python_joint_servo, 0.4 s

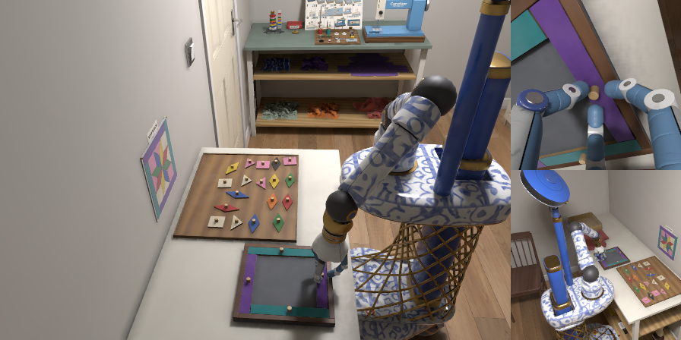R joints -93 49 -40 101 34 42 -84, 301 415 839, 12 -5 -99, -52 85 -10, 21, tips 0 -17 147, 16 10 146, -17 10 146. Torso joints 530. Base. Camera 377 1150 1717, 10 -80 -59, -99 -9 -5
arm.servo_j([-1.618, 0.849, -0.700, 1.765, 0.586, 0.738, -1.460])
arm.gripper.move(0.021)
arm.move_thumb(0.000, -0.017, 0.147)
arm.move_index(0.016, 0.010, 0.146)
arm.move_middle(-0.017, 0.010, 0.146)
torso.move(0.530)
base.move(0.000, 0.000, 0.000)

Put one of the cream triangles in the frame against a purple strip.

arm.servo_j([-1.596, 0.778, -0.737, 1.824, 0.568, 0.752, -1.525])
arm.gripper.move(0.019)
arm.move_index(0.014, 0.009, 0.146)
arm.move_middle(-0.015, 0.009, 0.146)
